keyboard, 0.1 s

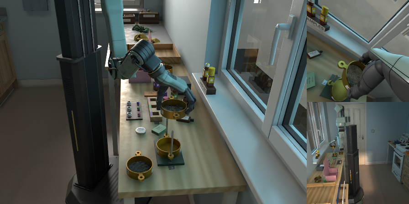R 90 548 964, 1 100 1, 100 -1 -1, 96, tips 19 -2 149, 27 113 150, 5 113 150, -16 106 146. Base. Camera 770, 1 48 88, 100 -2 0

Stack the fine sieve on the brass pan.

> a3 f5 s3 x15
